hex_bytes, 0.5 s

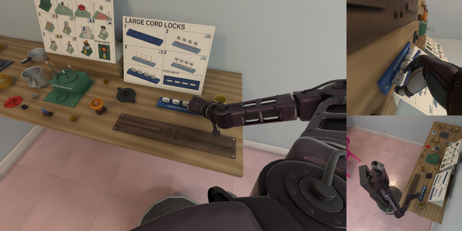R 104 510 417, 20 65 74, -97 1 26, 24, tips 13 13 104, 12 64 105, 6 36 58, -8 34 51, -19 34 46. Base. Head -22 54. Camera 550, 0 81 58, 100 0 0

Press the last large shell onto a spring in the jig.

7238545046BB789718B038008008008008008008008018268017F481980A80080E800800800800800
